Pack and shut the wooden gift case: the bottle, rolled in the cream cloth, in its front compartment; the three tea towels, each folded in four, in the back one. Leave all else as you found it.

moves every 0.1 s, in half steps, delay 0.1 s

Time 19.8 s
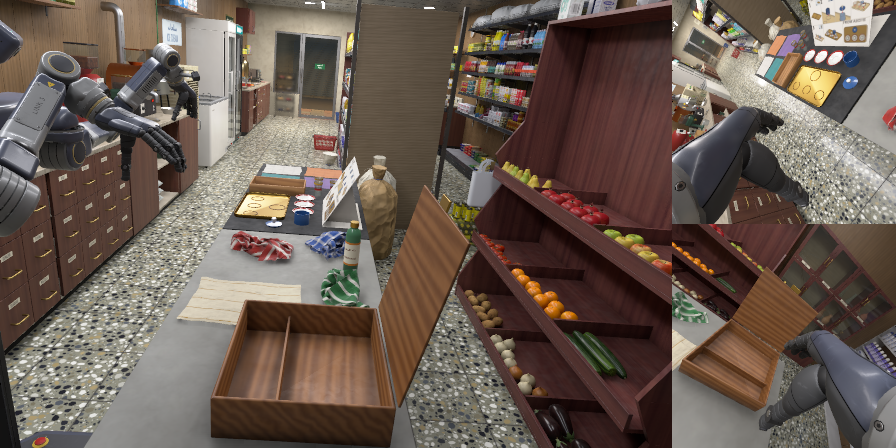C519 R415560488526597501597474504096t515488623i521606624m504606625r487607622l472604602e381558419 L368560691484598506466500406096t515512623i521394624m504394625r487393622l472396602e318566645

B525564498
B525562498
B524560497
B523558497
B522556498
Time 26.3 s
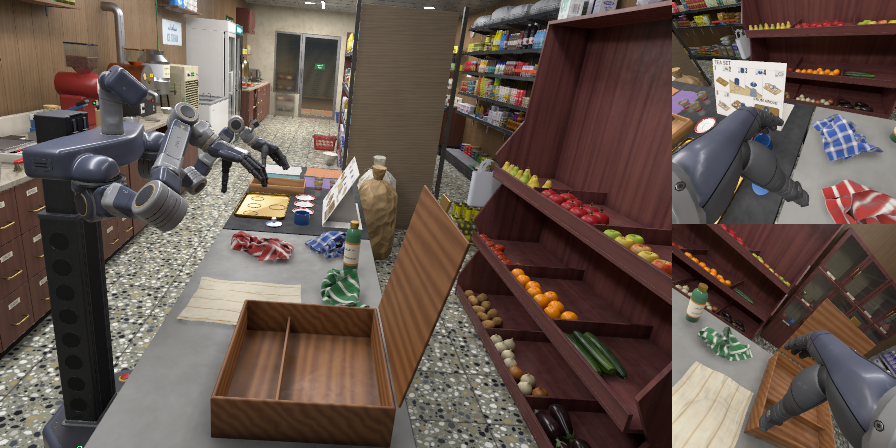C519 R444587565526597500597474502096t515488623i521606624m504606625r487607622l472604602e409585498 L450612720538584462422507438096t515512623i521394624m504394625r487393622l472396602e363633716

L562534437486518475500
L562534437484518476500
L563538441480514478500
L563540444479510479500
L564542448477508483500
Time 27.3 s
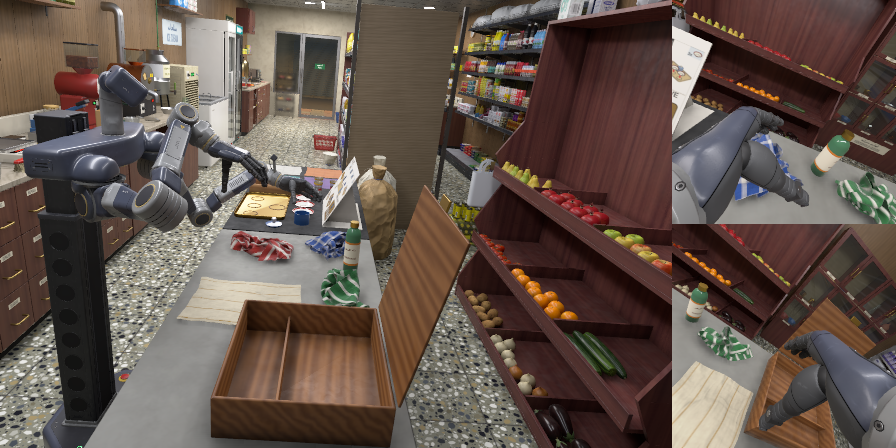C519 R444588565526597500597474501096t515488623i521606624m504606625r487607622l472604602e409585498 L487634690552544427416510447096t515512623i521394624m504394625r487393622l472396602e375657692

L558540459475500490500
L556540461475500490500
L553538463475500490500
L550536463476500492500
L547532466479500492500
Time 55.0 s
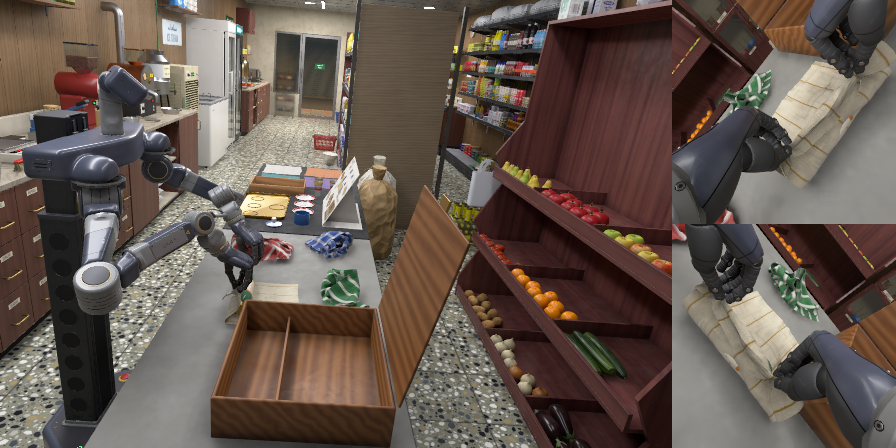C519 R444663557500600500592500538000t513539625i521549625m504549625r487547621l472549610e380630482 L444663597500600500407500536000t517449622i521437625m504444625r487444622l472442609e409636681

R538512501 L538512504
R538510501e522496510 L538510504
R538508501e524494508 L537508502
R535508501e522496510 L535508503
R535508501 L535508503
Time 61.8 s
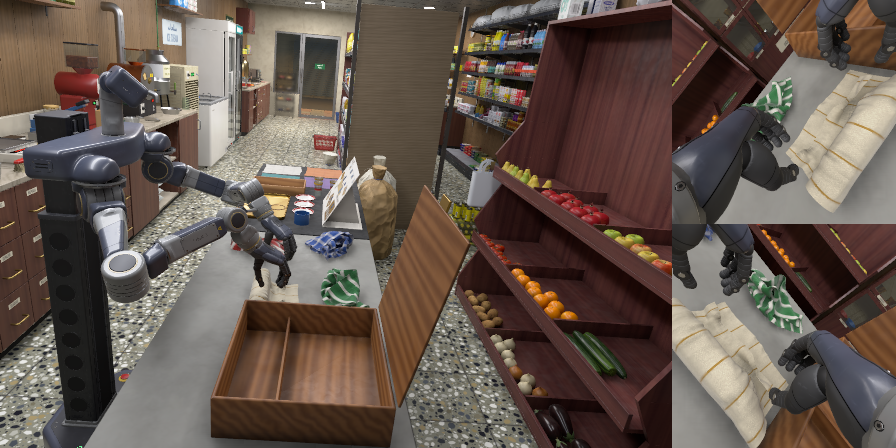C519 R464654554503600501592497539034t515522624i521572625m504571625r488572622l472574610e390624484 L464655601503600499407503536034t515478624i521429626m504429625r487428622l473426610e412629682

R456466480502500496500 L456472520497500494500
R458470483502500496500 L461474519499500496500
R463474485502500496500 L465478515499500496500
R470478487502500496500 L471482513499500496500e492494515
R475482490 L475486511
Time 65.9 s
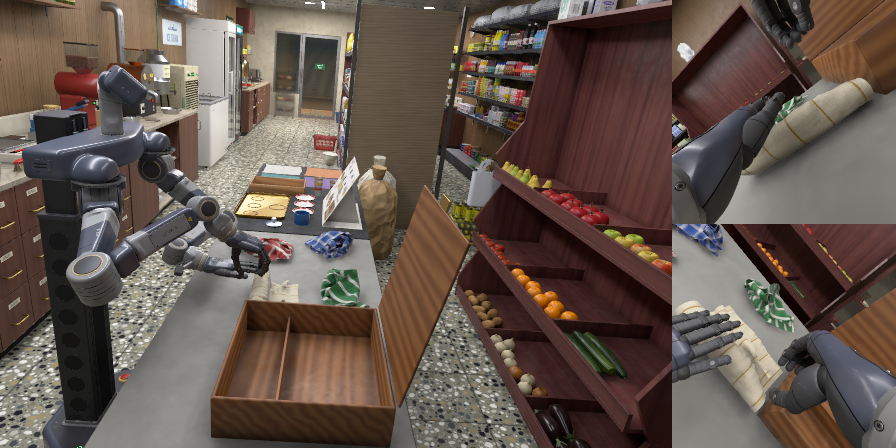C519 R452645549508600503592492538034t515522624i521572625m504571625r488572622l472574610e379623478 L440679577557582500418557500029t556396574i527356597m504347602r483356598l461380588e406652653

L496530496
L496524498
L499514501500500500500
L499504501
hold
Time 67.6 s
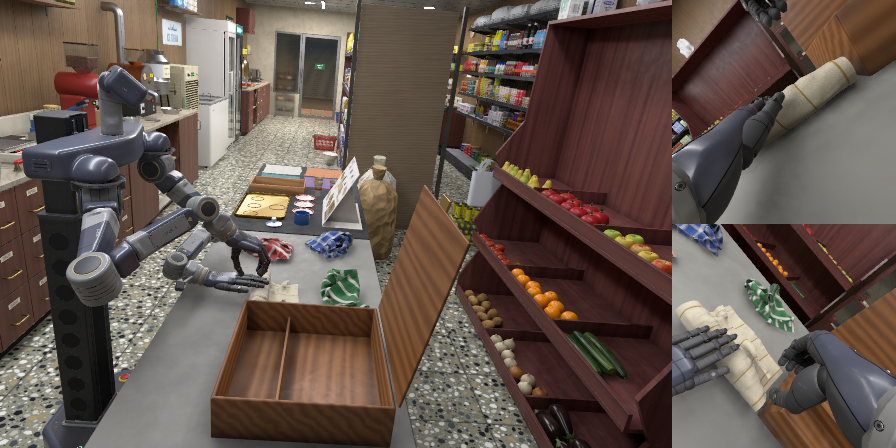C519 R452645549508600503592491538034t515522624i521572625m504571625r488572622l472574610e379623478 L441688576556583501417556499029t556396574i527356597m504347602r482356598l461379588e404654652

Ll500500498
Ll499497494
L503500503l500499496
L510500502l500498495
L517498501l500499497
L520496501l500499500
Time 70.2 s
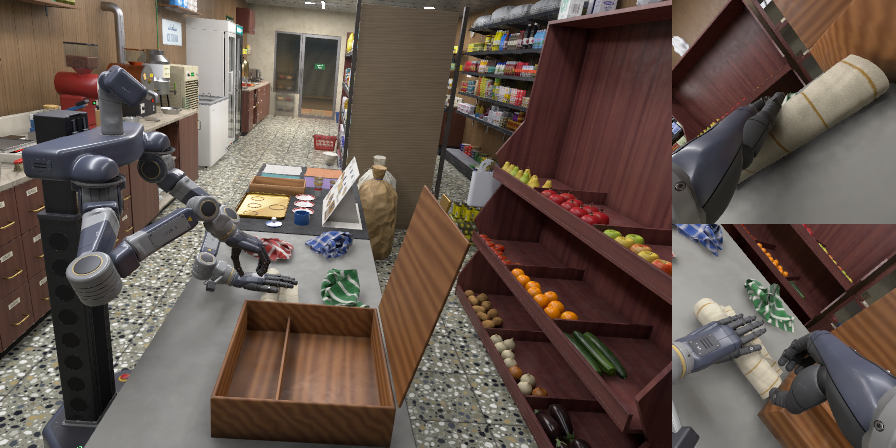C519 R452645549508600503592491538034t515522624i521572625m504571625r488572622l472574610e379623478 L463686576556583500417556498030t556396574i527356597m504347602r483356598l461379588e409648653

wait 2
Lt502501501
hold
L504504502t500501501
L510502502
L515502502t501501501
L520502501t501501501
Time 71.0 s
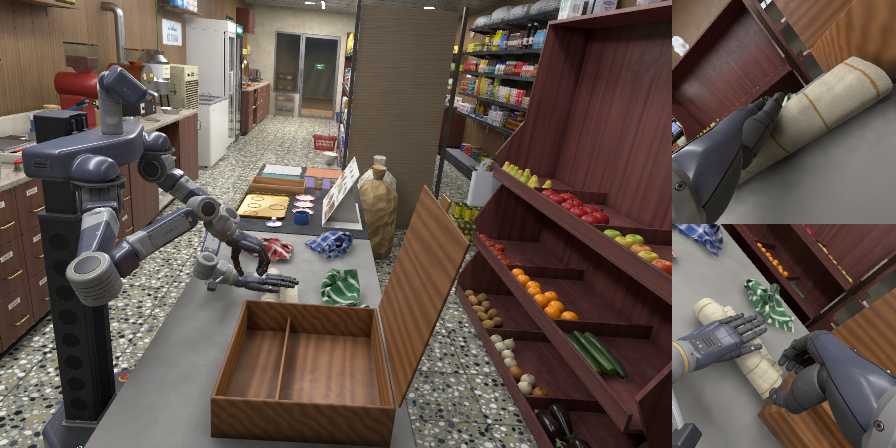C519 R452645549508600503592491538034t515522624i521572625m504571625r488572622l472574610e379623478 L465686576556583500417556498030t555396575i527356597m504347602r482356598l461380588e409648654

L521502500
L523502501t501501501
L523502501
L523502501
L523502501t502501500
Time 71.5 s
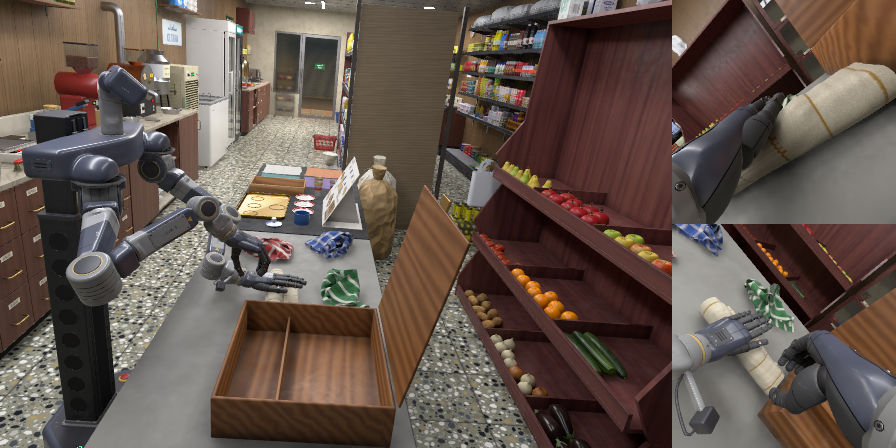C519 R452645549508600503592491538034t515522624i521572625m504571625r488572622l472574610e379623478 L472686576556583500417556498030t555396575i527356597m504347602r483356598l461380588e410646653

L524502500e509488492
L524502500
L524502500
L523504501t501500500
L520504501
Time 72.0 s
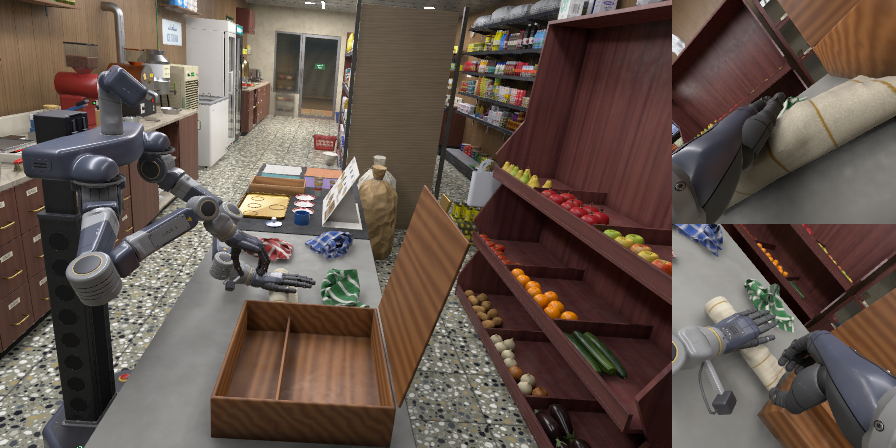C519 R452645549508600503592491538034t515522624i521572625m504571625r488572622l472574610e379623478 L479685576556583500417556498030t556397575i527356597m504347602r482356598l461379588e412644652

L517504501
L518504502
L513504502
hold
hold
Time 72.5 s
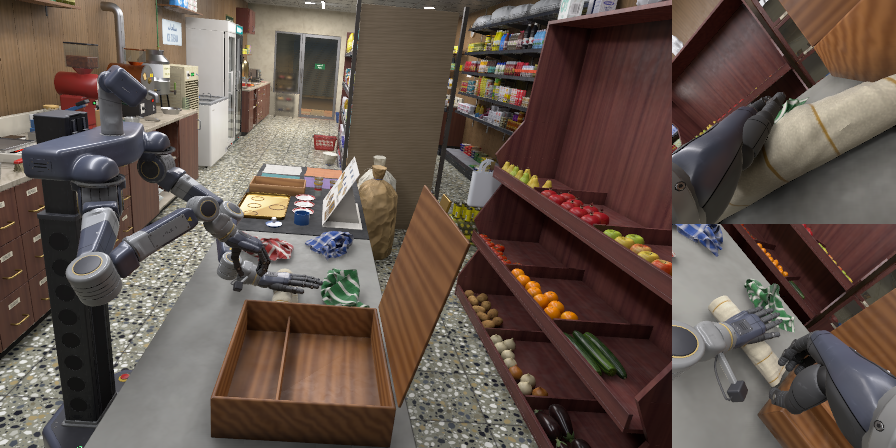C519 R452645549508600503592491538034t515522624i521572625m504571625r488572622l472574610e379623478 L484685576556583500417556498030t557397575i527356597m504347602r482356598l461379588e413643651

L494494503
L491484502
L483478502t499499500
L470480500e504496504
L456488499e500500506
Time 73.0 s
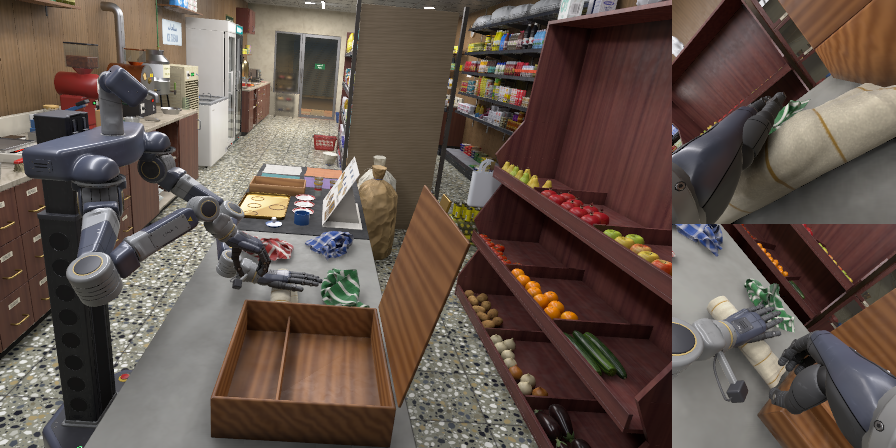C519 R452645549508600503592492538034t515522624i521572625m504571625r488572622l472574610e379623478 L481682576556583500417556499030t557397575i527356597m504347602r482356598l461379588e413642652

L449494500t498499500
L445498501t500500499
L442500501t501500500
L442500501
L448502501e494510500
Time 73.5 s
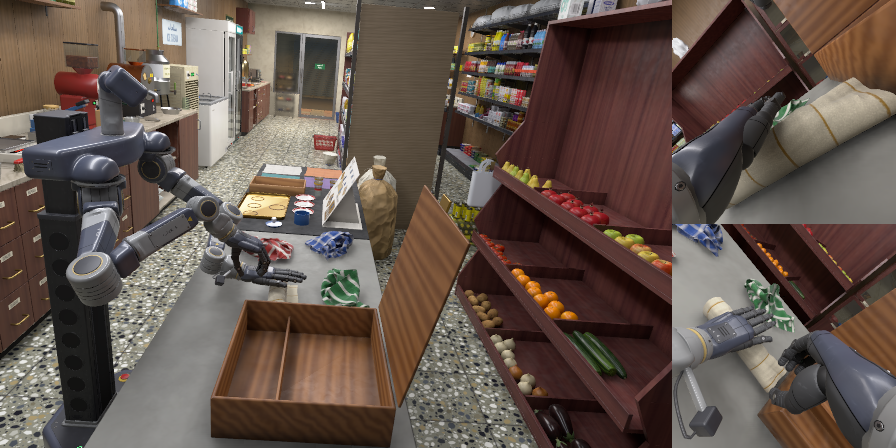C519 R452645549508600503592491538034t515522624i521572625m504571625r488572622l472574610e379623478 L467681576556583500417556499030t556396574i527356597m504347602r482356598l460379588e410646654

L460512501t498499500e495508497
L476524500e493510495
L487528501t498499500
L493526501
L496514501l500501501
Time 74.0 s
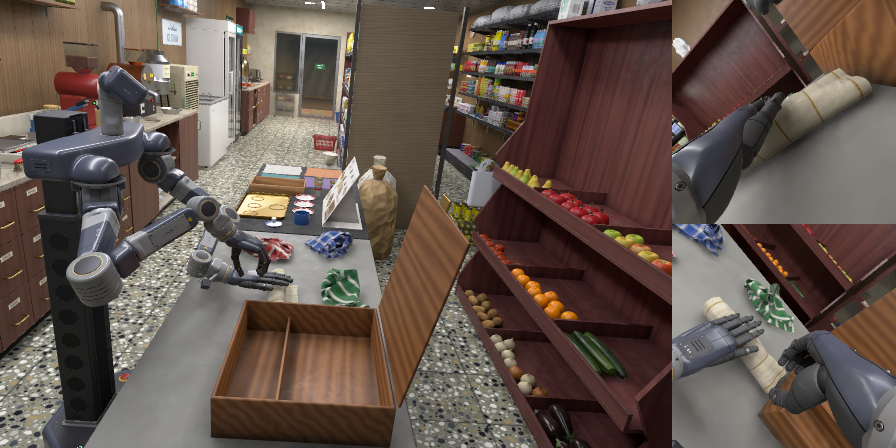C519 R452645549508600503592491538034t515522624i521572625m504571625r488572622l472574610e379623478 L460686576556583501417556499029t555396574i527356597m504347602r482356598l460379588e408649653

L499504501l500498497
Ll500497496
Lt501501500l500498497
Ll500500499
L501500501l500500498
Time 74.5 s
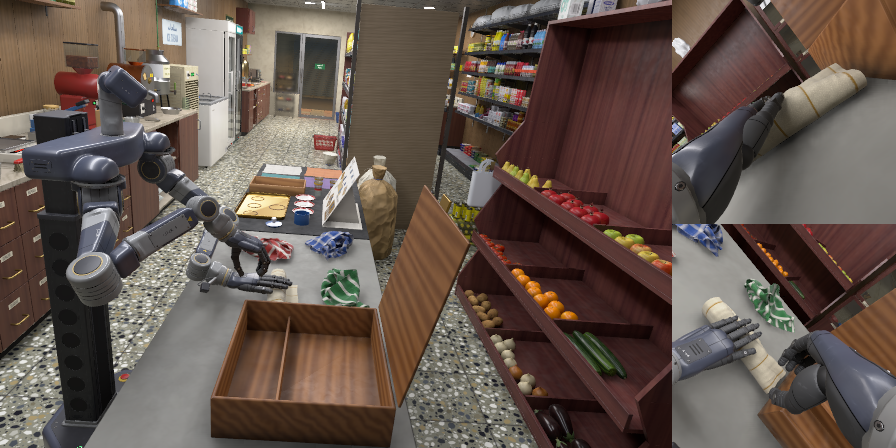C519 R452645549508600503592491538034t515522624i521572625m504571625r488572622l472574610e379623478 L459687576556583501417556499029t555396574i527356597m504347602r483356598l460378586e408649653

L507500502t501500500l500499498
L515500502l500499497
L521500503l500499496
L523500501l499498495
L524498503l499498496
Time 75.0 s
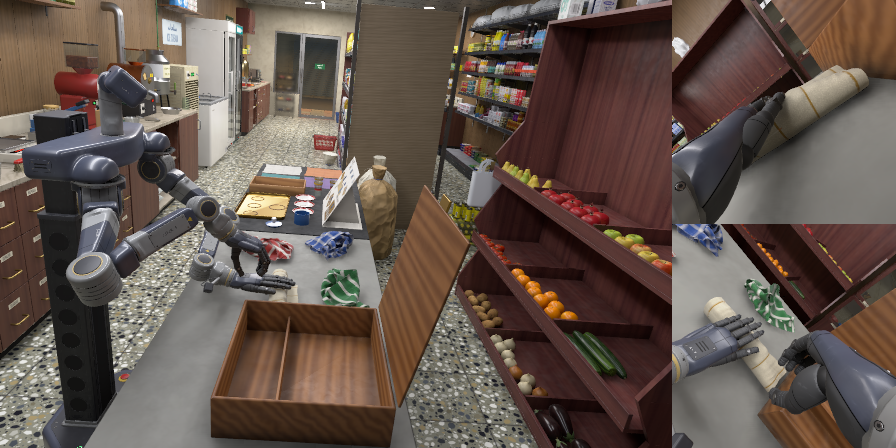C519 R452645549508600503592491538034t515522624i521572625m504571625r488572622l472574610e379623478 L463687576556583501417556499029t556396574i527356597m504347602r483356598l460378585e409648653

L524498503l500500501
L524498503t501501501
L525498501e510486496
L527498503
L528498502t501501501
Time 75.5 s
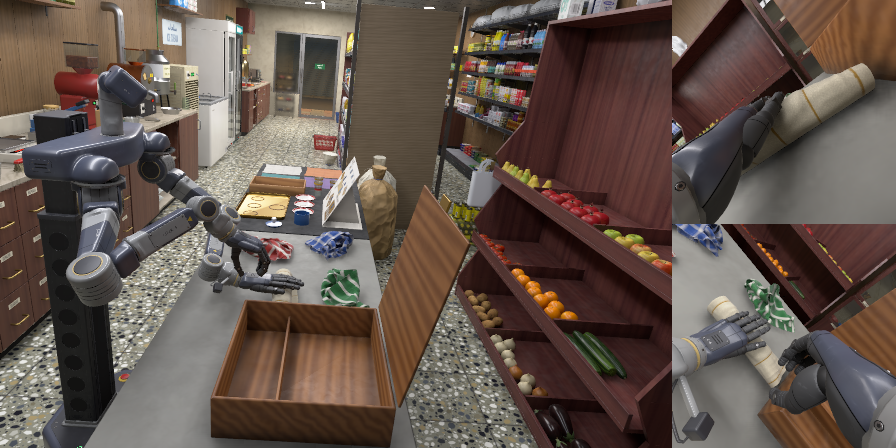C519 R452645549508600503592491538034t515522624i521572625m504571625r488572622l472574610e379623478 L470687576556583500417556499029t555396574i527356597m504347602r483356598l460377585e411646653

L528498502
L528498502
L528500502t501501502
L527500500
L527500500
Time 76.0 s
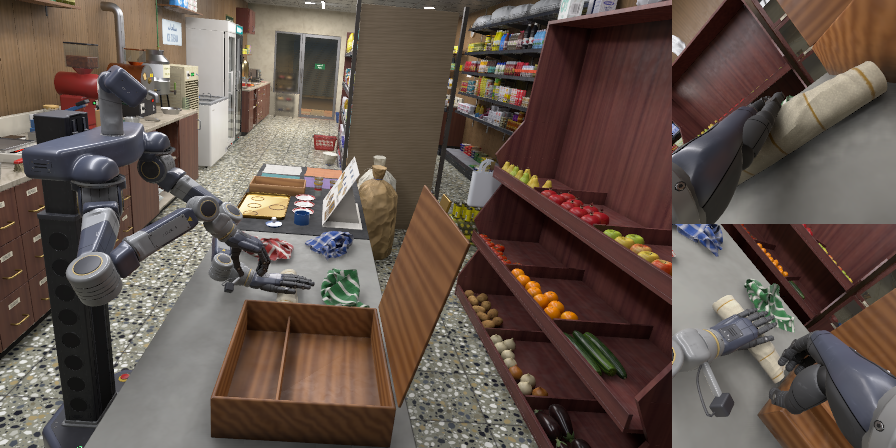C519 R452645549508600503592491538034t515522624i521572625m504571625r488572622l472574610e379623478 L479686576556583500417556498029t555396574i527356597m504347602r482356598l460377585e412644652

L528500502t502502501
L528500502t502502501
L528500502e509486489
L528500502
L527500500t504502500
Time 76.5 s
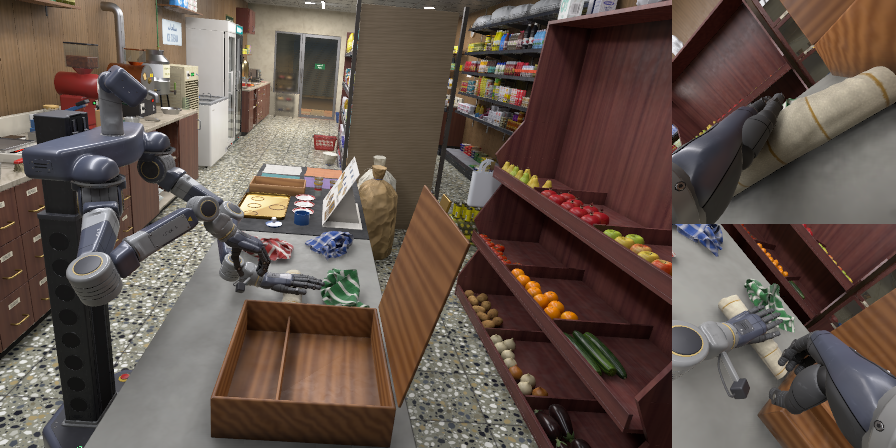C519 R452645549508600503592491538034t515522624i521572625m504571625r488572622l472574610e379623478 L486686576556583500417556498030t555396575i527356597m504347602r482356598l460377585e413642650

L527500500t502501500
L527500500t502500500
L525502501t500499500
L525502501
L524502503
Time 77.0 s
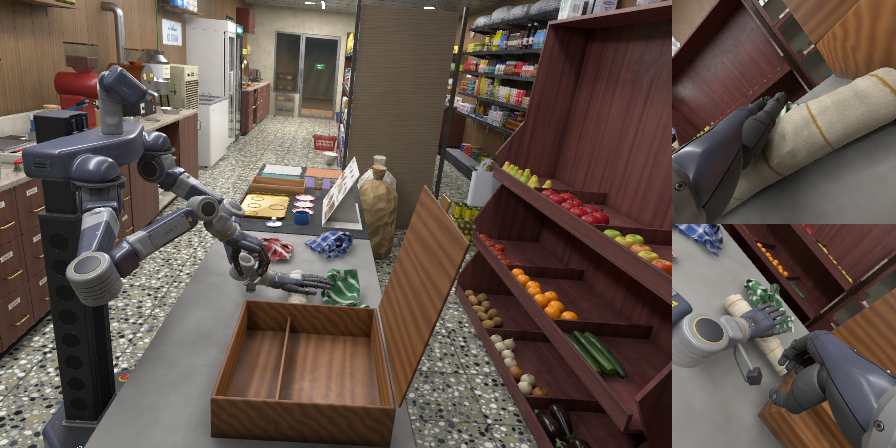C519 R452645549508600503592491538034t515522624i521572625m504571625r488572622l472574610e379623478 L494685576556583500417556499030t557397575i527356597m504347602r482356598l460377585e415639647

L522502504
L522502504t501500500
L521502503
L520502501t502500499
L517502501t500500499
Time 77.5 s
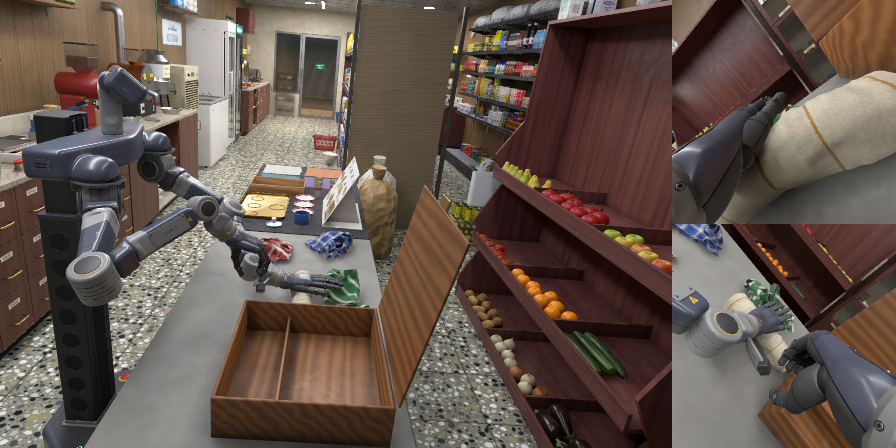C519 R452645549508600503592491538034t515522624i521572625m504571625r488572622l472574610e379623478 L501685576555583500417555499030t558397575i527356597m504347602r483356598l460377585e416638644

hold
L501502501t499500500
Lt499500501
hold
hold
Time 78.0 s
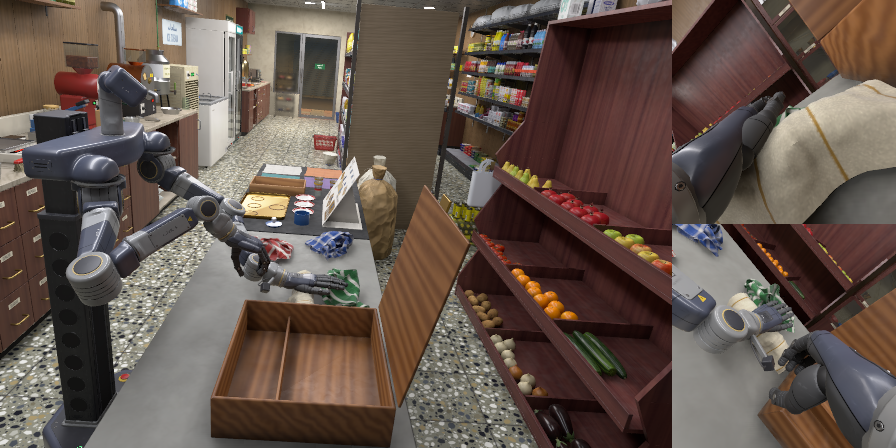C519 R452645549508600503592491538034t515522624i521572625m504571625r488572622l472574610e379623478 L503685576555583500417555499030t556396574i527356597m504347602r482356598l460377585e416637644

L496502501t499500500
hold
Rt500498500i500501500m500502500r500502500l500502500
R503496503t500490500i500510500m500510500r500510500l500510500 L497494503
R508494506500502500500t500482500i500518500m500518500r500518500l500517499 L497480503t501500500e507488505
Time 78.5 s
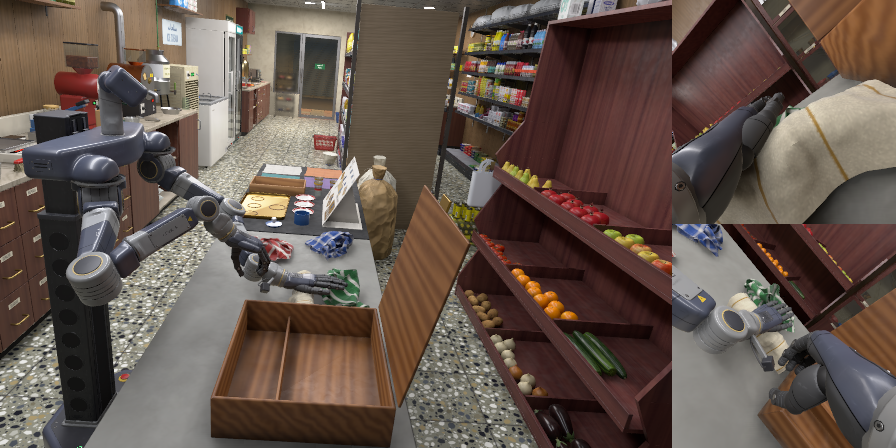C519 R452645549508600503592491538041t515519624i521575625m504575625r487575622l472578610e379623478 L503684576555583500417555499030t555396574i527356597m504347602r482356598l460377585e416637644

R511492509500504500500t500476500i500523500m500524500r500522500l500520496 L497466505
R513490512500506500500t500478499i500518500m500522499r500522500l500517494 L494458508
R516490515499506501500t500486499m500514499 L491456514500500500500
R516492515499508501500i500506500m500506500 L488456519501502501500
R520494517499510501500l500502499 L483460529500504503500
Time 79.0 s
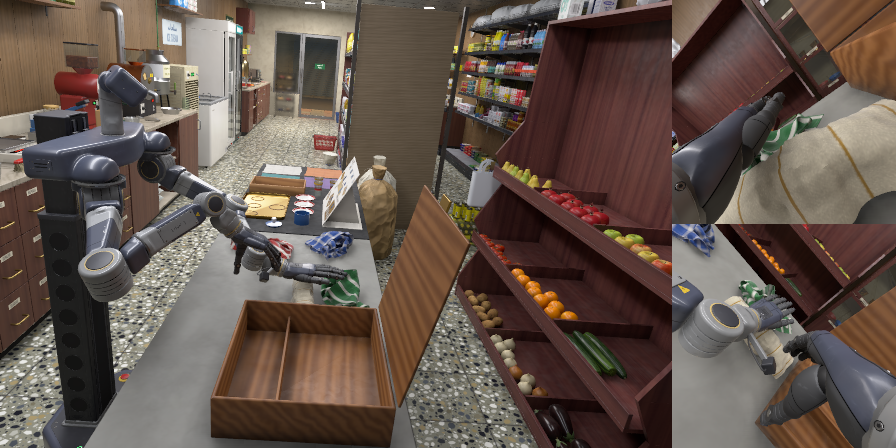C519 R456643551507600503594492534095t515491624i521600626m504603625r487603622l472601604e384621480 L502675578556583500417556499030t555396574i527356597m504347602r482356598l460377585e418635648

R522492518499512501500i500502500 L476464540501504504500e501490558
R521492521499512501500 L470466551500506506500e497490569
R523494523499512501500e537478518 L467468556500508506500
R524498524500512503500e537480521 L465470560501508507500
R525502526500510503500e538490528 L465470560501506507500
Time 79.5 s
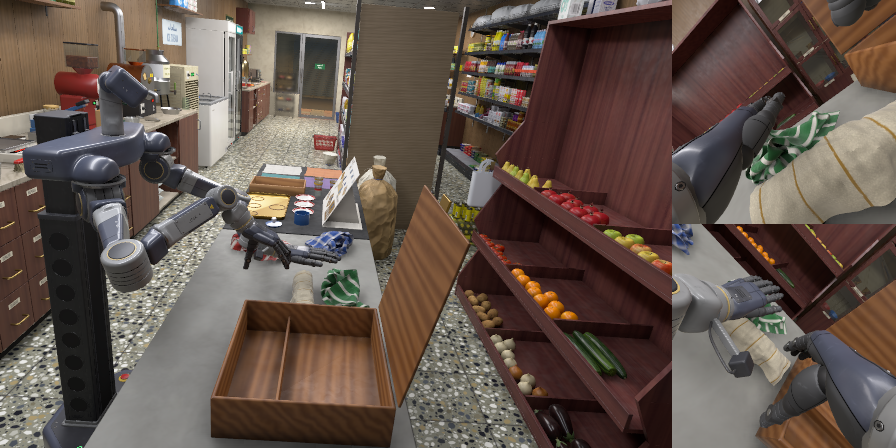C519 R464642557505600501597495522096t515491624i521602625m504604625r487604622l472602603e396615486 L494665592551586497414551505030t555396574i527356597m504347602r482356598l460377585e416632669

R528508529499510501500 L464468562501506507500
R529510530500508500500 L464466562501508507500
R529510530500508500500 L462466563501508507500
R528510529499508501500 L462466563500508508500e471476569
R530512527499508501500 L464468562501508510500e469470568
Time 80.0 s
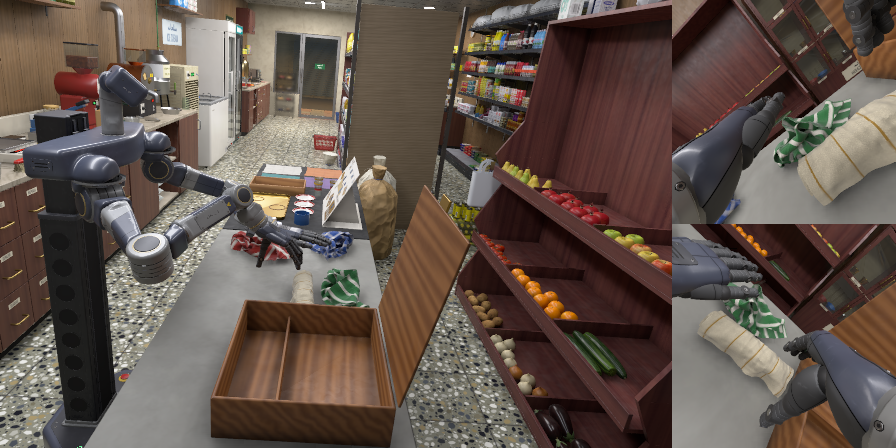C519 R472645564503600500599497515096t515491624i521602625m504604625r487604622l472602603e406614494 L484657609545589494412545511030t555396574i527356597m504347602r483356598l460377585e408629689

R530512527501506501500 L467468562501508510500e465468563
R527510527500506500500 L468468561502510511500e464462559
R527510527500508500500 L468468558505510514500e466454558
R525510526500508500500 L471470555503510516500
R526508523500506500500 L473470554503510516500
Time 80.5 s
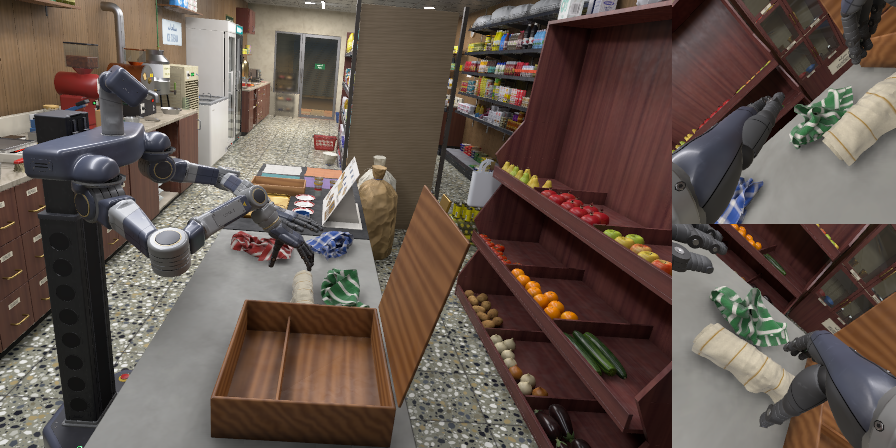C519 R480648571502600500600498508096t515491624i521602625m504604625r487604622l472602603e412614501 L476649623535593493409536519030t555396574i527356597m504347602r483356598l460377585e401621702

R524508521499506501500 L474472550503510516500
R521508521500506503500 L476474545503510516500
R517508519501504501500 L478478541504510513500e472458525
R516506515501504499500 L479478537502508511500
R515504514500504500500 L481482533501506510500
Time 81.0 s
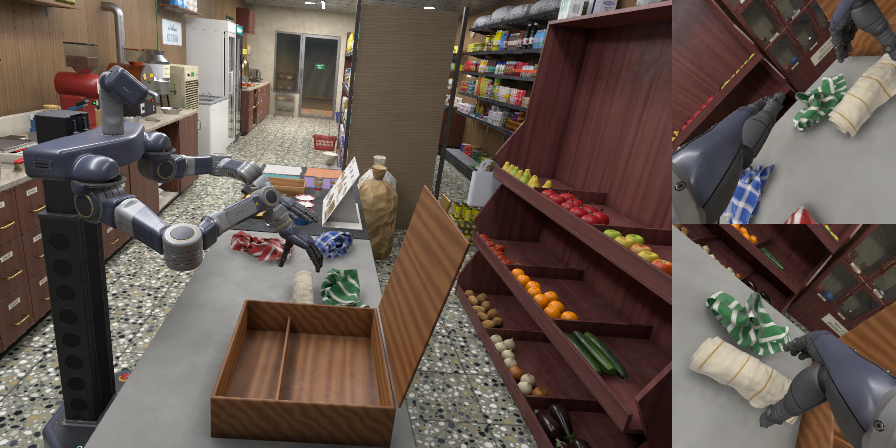C519 R487651577500600500600500503096t515491624i521602625m504604625r487604622l472602603e417614510 L469642637521598494407522530030t555396574i527356597m504347602r483356598l460377585e389607714

R512504511500504500500 L484484527502506509500
R507502507 L489490518503504506500
hold
hold
hold
hold
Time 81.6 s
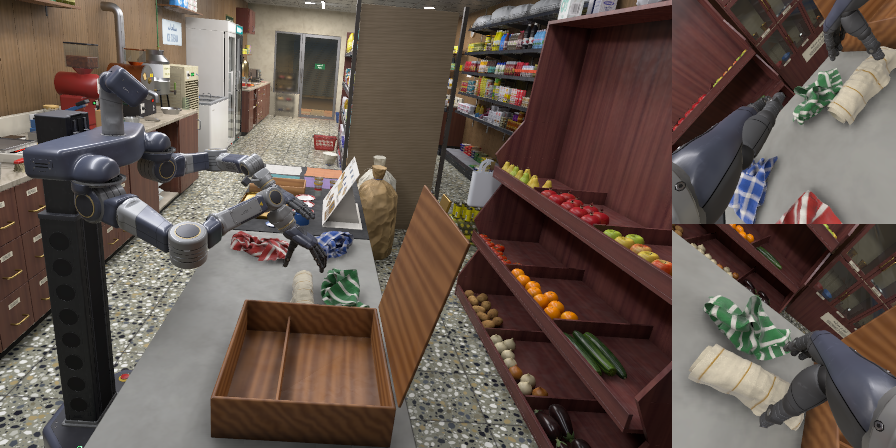C519 R489651579500600500600500501096t515491624i521602625m504604625r487604622l472602603e419614513 L467640641517598494407518533030t555396574i527356597m504347602r482356598l460377585e386605716

hold
Re500490497
R497500497
hold
hold
R500508500
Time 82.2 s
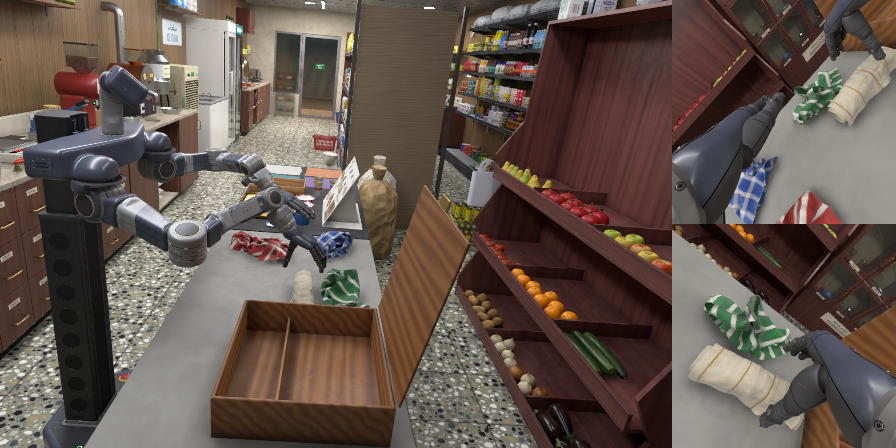C519 R488652579500600500600500501096t515491624i521602625m504604625r487604622l472602603e419613512 L467640642517598494407518533030t555396574i527356597m504347602r482356598l460377585e386605716

R500522503500498500500
R498532504
R498538504500498500500
R500544506500496500500
R500548506500496500500
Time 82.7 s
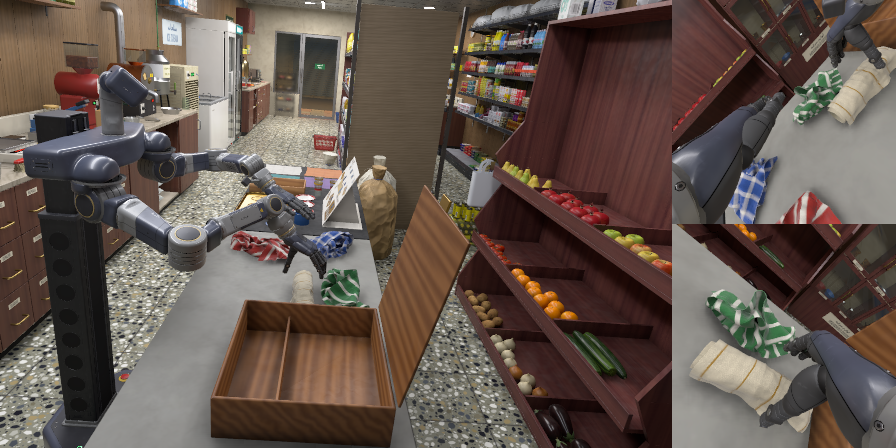C519 R489659580500600500600500503096t515491624i521602625m504604625r487604622l472602603e418618513 L467640642517598494407518533030t555396574i527356597m504347602r482356598l460377585e386605716

R501548504
R501548501
R499546501e496518504
R499542499e497514503
R499534499
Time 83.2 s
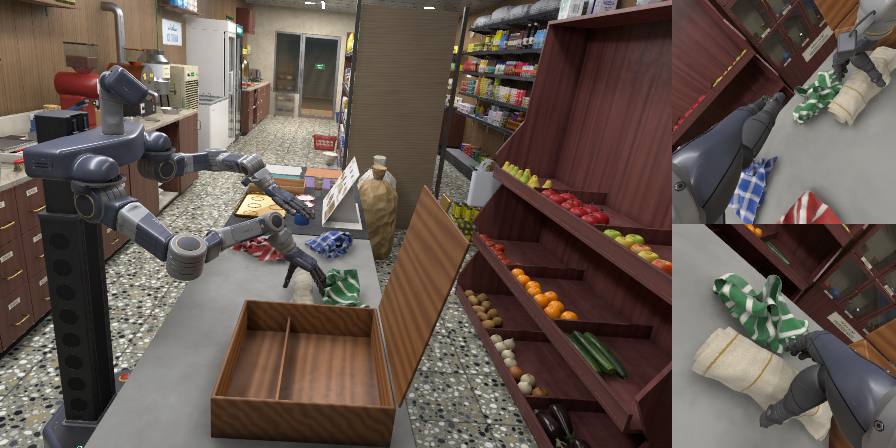C519 R489673581500600500600500504096t515491624i521602625m504604625r487604622l472602603e417624515 L467640642517598494407518533030t555396574i527356597m504347602r482356598l460377585e386605716

R499524499
R497512500
hold
R499500499
hold
hold
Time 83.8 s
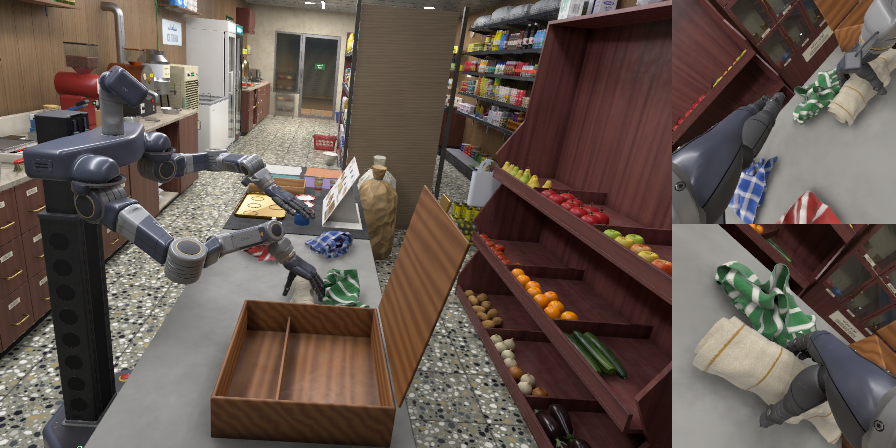C519 R490678581500600500600500504096t515491624i521602625m504604625r487604622l472602603e416626515 L467640642517598494407518533030t555396574i527356597m504347602r483356598l460377585e386605716

hold
Rt500507501i500497500m500495500r500496500l500496502
Ri500497500
Rt500505500m500495500r500496500
Rt500503500m500495500r500496500
Rt500503500i500504498m500495500r500496500
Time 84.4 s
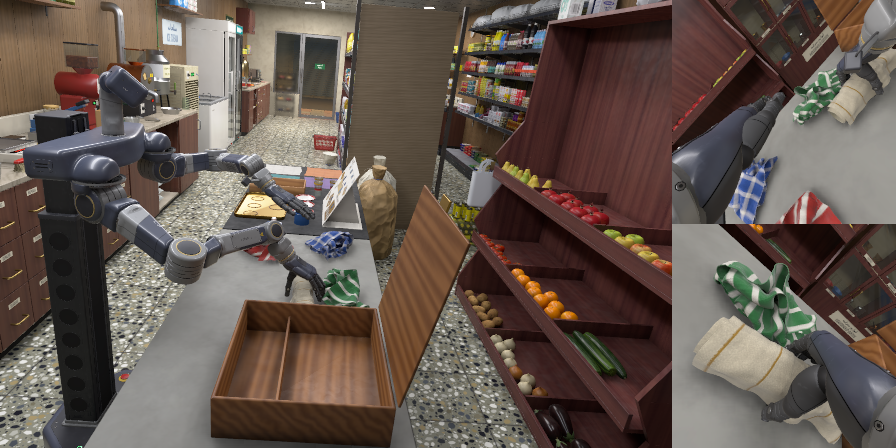C519 R490678581500600500600500504084t515498625i521595627m504598625r487599622l472599605e416626515 L467640642517598494407518533030t555396574i527356597m504347602r482356598l460377585e386605716

Rt500504500i500506498m500495500r500496500l500503498
Ri500509498m500495500r500496500
Rt500503500m500495500r500496500l500504498
Rt500503500m500495500r500496500l500503498
Rt500503500m500495500r500496500l500502499
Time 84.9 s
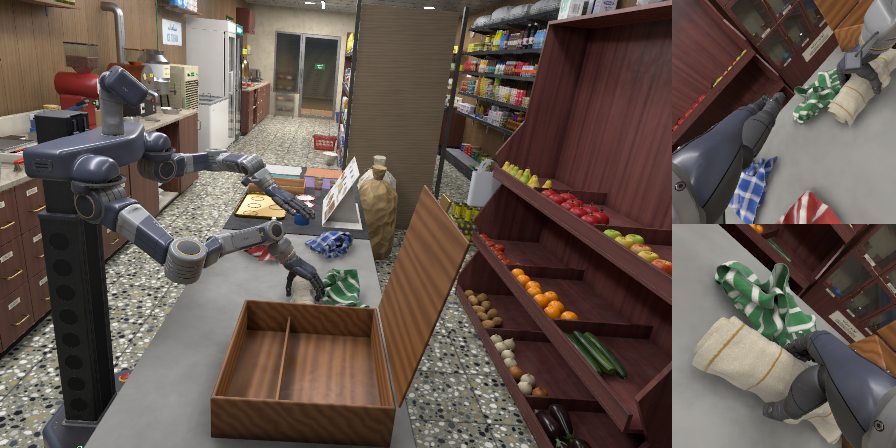C519 R490678581500600500600500504078t515503625i521601626m504590625r488592622l472603603e416626515 L467640642517598494407518533030t555396574i527356597m504347602r483356598l460377585e386605716

Rt500503500m500495500r500496500
Rt500503500m500495500r500496500l500501500
R497498500500498500500t500503500m500495500r500496500
Rt500503500m500495500r500495500
Rt500503500m500495500r500495500
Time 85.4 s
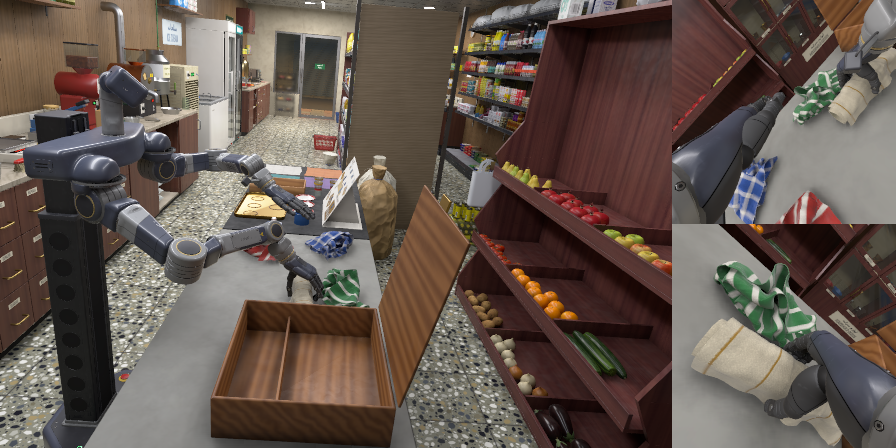C519 R490678581500600500600500505070t515507625i521602625m504583625r488586622l472605602e416626515 L467640642517598494407518533030t555396574i527356597m504347602r482356598l460377585e386605716

Rt500503500m500495500r500495500
Rm500495500r500495500
Rt500503500m500494500r500495500
Rr500495500
Rm500498499r500495500
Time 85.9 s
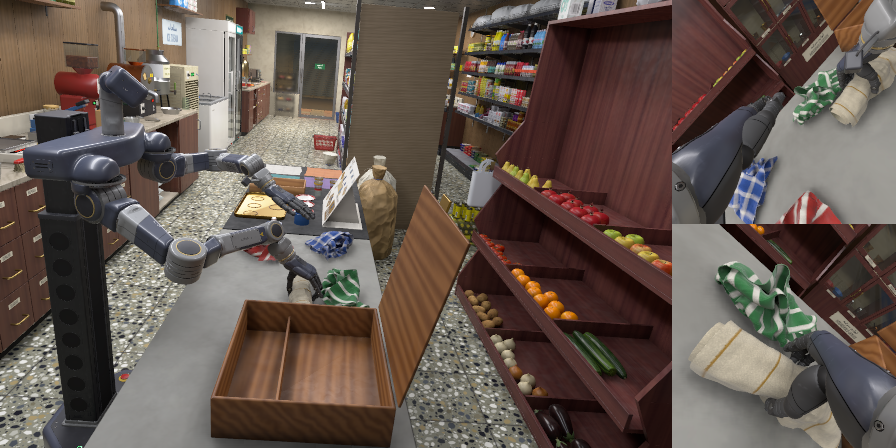C519 R490678581500600500600500505068t515507625i521602625m504579626r488579622l472604602e416626515 L467640642517598494407518533030t555396574i527356597m504347602r482356598l460377585e386605716

Rt500507500i500498501m500497499r500507500
Rt501524498i500489503m500492498l500499501
Rt502539492i500480504m500488497
Rt502542490i499480503m501485496l500499501
Rt502538489i499487501m501480495r500499500
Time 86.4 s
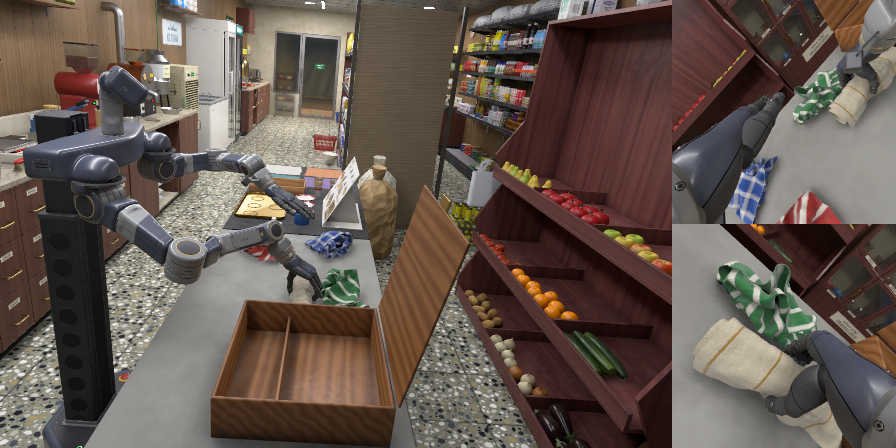C519 R489677581500600500600500505056t517516625i521587629m503585627r488585622l472603603e416626515 L467640642517598494407518533030t555396574i527356597m504347602r482356598l460377585e386605716

Rt501537489i500489500m501477495r500497500l500499501
Rt501537488i500488499m501476495l500498501
Rt501538488i500488499m502475495r500496500l500498501
R499500499t501538487i500487498m502474494r500495499l500499500
Rl500501500
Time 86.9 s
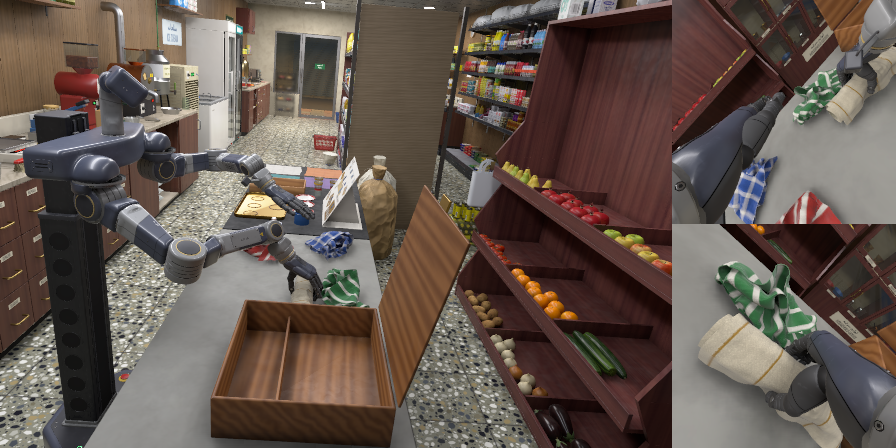C519 R489677581500600500600500505054t518516625i520586628m503585627r487584622l472601604e416625515 L467640641517598494407518533030t555396574i527356597m504347602r482356598l460377585e386605716

Rt501539487m501473494r500495500l500502499
Ri500487499m501473494r500494500l500502499
Rt500540487i500486499
Rt500541486m502473494
R497492500m502472494r501494499
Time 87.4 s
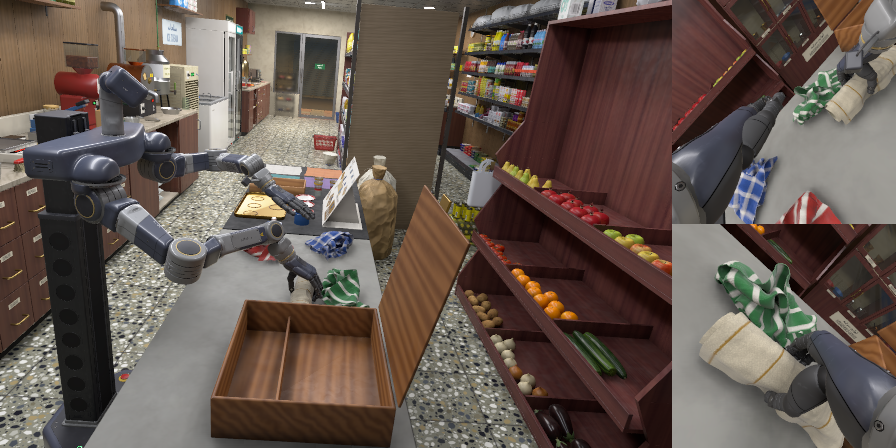C519 R489678581500600500600500505054t520516625i520585627m503584627r487582622l472602603e416626515 L467640642517598494407518533030t555396574i527356597m504347602r482356598l460377585e386605716

R497482500
R497472500i501486499
R496464498t499542486i501485499
R496458498m501472493
R496456498t499543485i500485498r500494499
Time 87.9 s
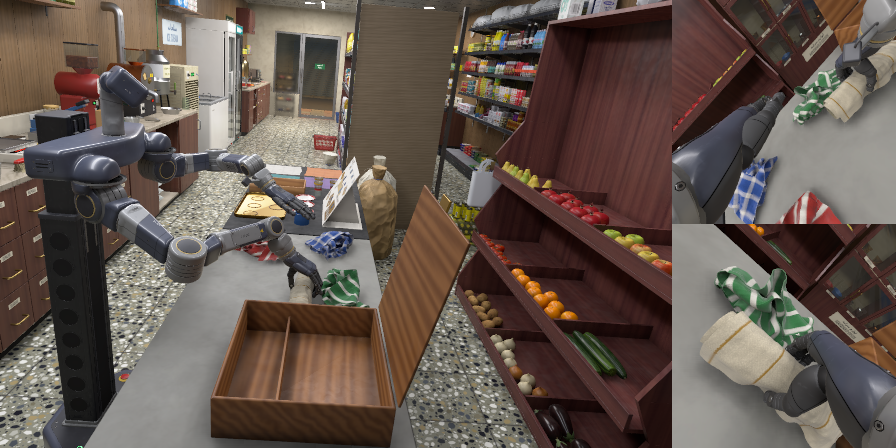C519 R489673581500600500600500505054t521516625i520585627m503583628r487581622l472602603e417623514 L467641642516598494407517533030t555396574i527356597m504347602r482356598l460377585e386605716

R495458497e506478497
R495458497m502472492e504478496
R495454491i501485499m502471493e503478495
R492454488500502500500t498544485e502480493
R488454484r501495500e501478489
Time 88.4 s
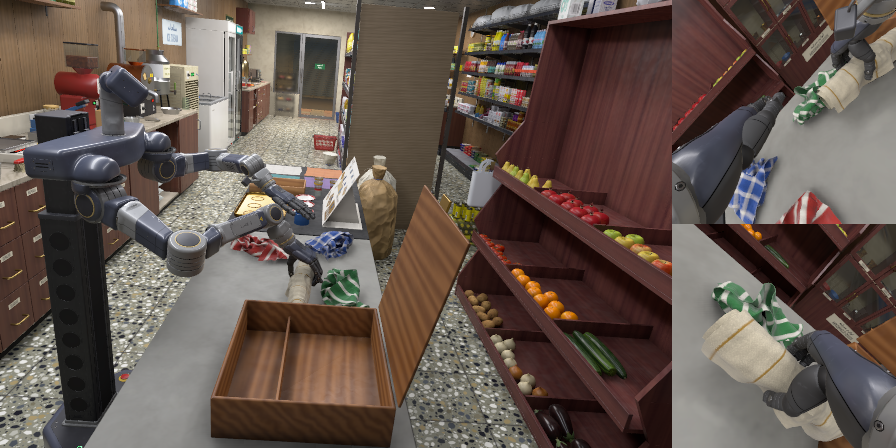C519 R488662580500600500600500505053t522515625i519584626m502583628r487580621l472602603e417618512 L467640642516598494407517533030t555396574i527356597m504347602r482356598l460377585e386605716

R488454481501500501500i501484498m502471492
R486454475500500503500
R485454471500502503500r500494499
R485456468500502503500t498545484m502470492
R485460462
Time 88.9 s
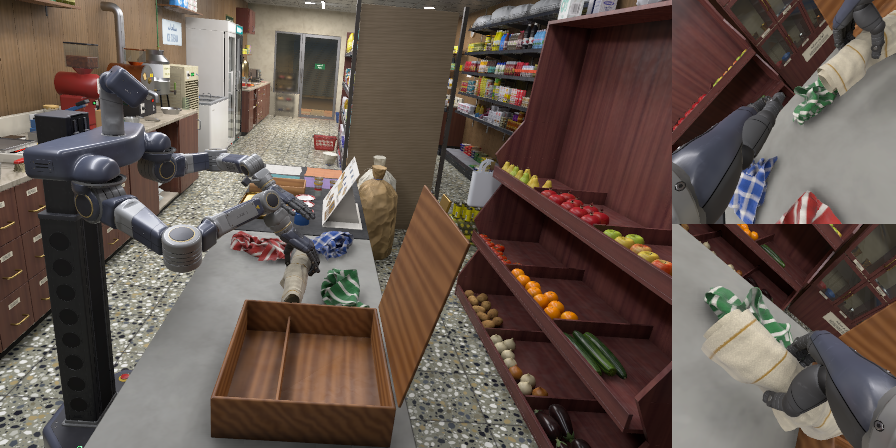C519 R485650573498600500600502503053t522515625i519584626m502582628r487579622l472602603e416613507 L467640641516598494407517533030t555396574i527356597m504347602r483356598l460377585e386605716

R485466459500500503500
R486474454e483490472
R486482448500502503500i501484499e478490466
R485488444500502503500e475498466
R485492441500500503500e472504466
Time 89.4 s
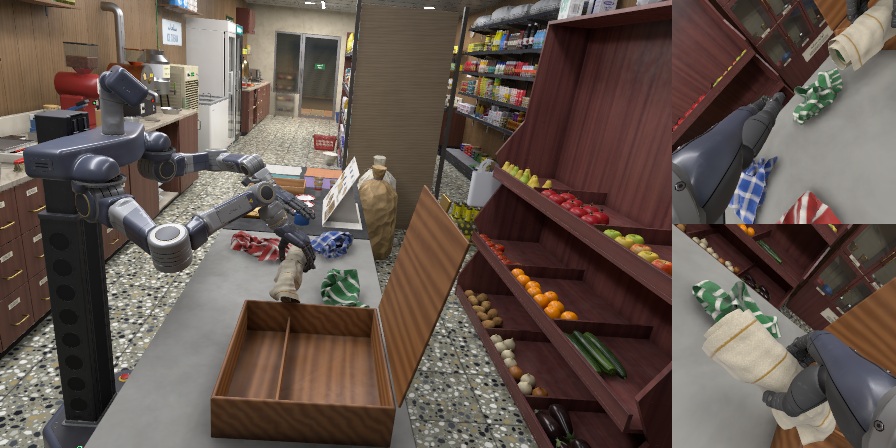C519 R482644563496600500600504503053t522515625i519584626m502582628r487579622l472602603e411611500 L467640641517598494407518533030t555396574i527356597m504347602r482356598l460377585e386605716

R485494441500500503500e472504469
R486494440500500503500e472500469
R485494441500500503500e471502470
R486494440500500503500e470504473
R486494440500502503500e468504473
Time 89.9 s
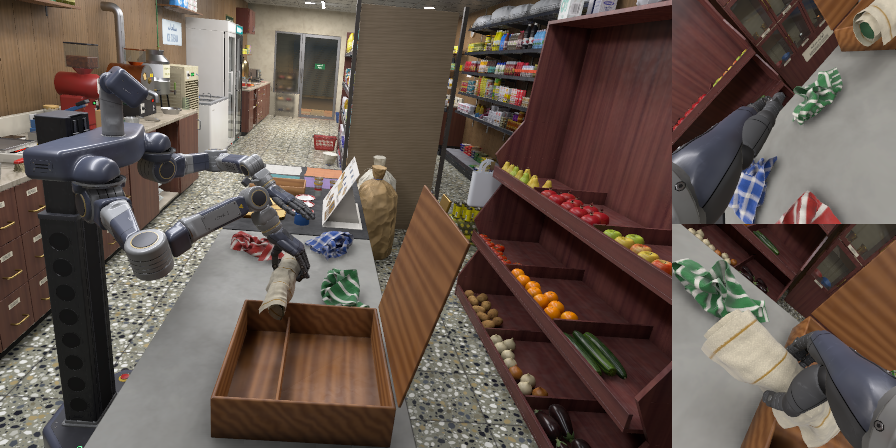C519 R478644545493600500600507503053t522515625i519584626m502582628r487579622l472602603e401612489 L467640641517598494407517533030t555396574i527356597m504347602r482356598l460377585e386605716

R486496440500502503500e470502476
R486494443500500503500e473500479
R486494443500500503500e470502478
R486494443500500503500e473502481
R486494443500500503500e475502484
